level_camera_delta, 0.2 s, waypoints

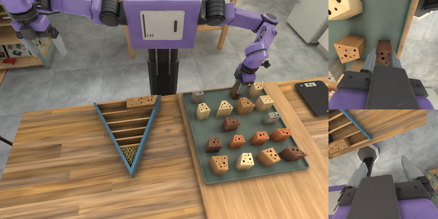R -423 435 552, 0 100 0, -100 0 0, 94. L 365 691 595, 0 100 0, -7 0 100, 38. Base. Camera 787, 0 83 56, 100 0 0

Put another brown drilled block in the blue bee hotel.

R500500500 L500499500500500500462 B500500500
